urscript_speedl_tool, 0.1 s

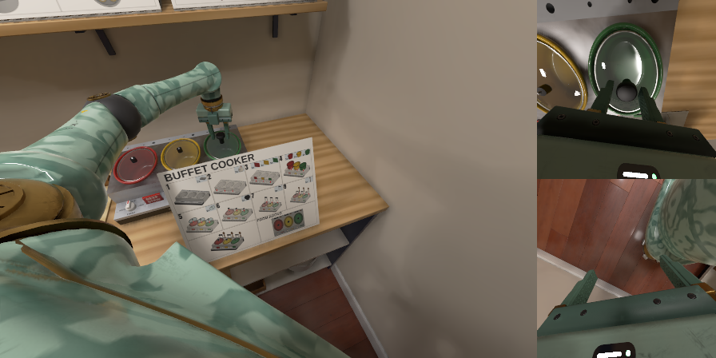R 303 904 -200, -13 97 -22, -87 0 49, 110. L -183 455 597, 0 100 0, 100 0 4, 44. Base. Head 30 50. Camera 1462, 0 77 64, 100 0 0

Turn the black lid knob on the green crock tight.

speedl(in_tool([0.000, 0.000, 0.000, 0.00, 0.00, 0.00]), a=5) # right
rq_move(0) # right
speedl(in_tool([0.002, 0.000, -0.003, 0.04, -0.01, -2.11]), a=5) # left
rq_move(153) # left
set_base([0.000, 0.000, 0.00])
set_head([0.00, 0.00])
